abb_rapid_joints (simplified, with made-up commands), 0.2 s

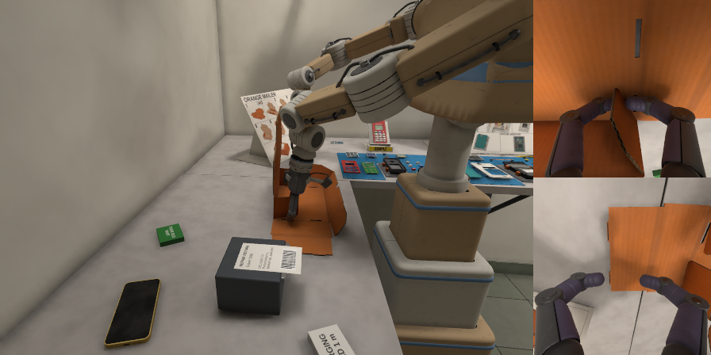R joints 68 35 -95 84 -63 -14 47, 395 -253 35, 5 10 -99, 3 99 10, 44, tips 0 -31 130, 0 30 131. L joints 59 1 -86 56 -64 -33 44, 419 79 0, 16 -3 -99, 2 100 -3, 1, tips 0 12 128, 0 -5 129. Torso joints 595. Base. Camera 414 800 412, 9 -92 -38, -100 -9 -1
T_ROB_R: MoveAbsJ [68.4,35.4,-95.3,84.3,-63.2,-14.0,46.8], v10, fine, tool0;
T_ROB_R: g_MoveTo 43.8;
T_ROB_R: Set_thumb [0.0,-30.5,130.3];
T_ROB_R: Set_index [0.0,29.9,130.7];
T_ROB_L: MoveAbsJ [59.1,1.4,-86.2,55.8,-64.5,-32.9,43.9], v10, fine, tool0;
T_ROB_L: g_MoveTo 0.7;
T_ROB_L: Set_thumb [0.0,11.8,128.1];
T_ROB_L: Set_index [0.0,-5.5,129.1];
Set_torso [594.5];
Set_base [0.0,0.0,0.0];

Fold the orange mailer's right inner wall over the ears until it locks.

T_ROB_R: MoveAbsJ [65.4,33.6,-96.3,79.6,-59.4,-14.4,43.5], v150, fine, tool0;
T_ROB_R: g_MoveTo 44.0;
T_ROB_R: Set_thumb [0.0,-30.6,130.2];
T_ROB_R: Set_index [0.0,30.2,130.8];
T_ROB_L: MoveAbsJ [58.5,0.9,-86.8,54.4,-62.8,-32.3,42.5], v30, fine, tool0;
T_ROB_L: g_MoveTo 0.1;
T_ROB_L: Set_thumb [0.0,1.7,124.3];
T_ROB_L: Set_index [0.0,7.8,121.8];
Set_base [0.2,-0.1,0.0];
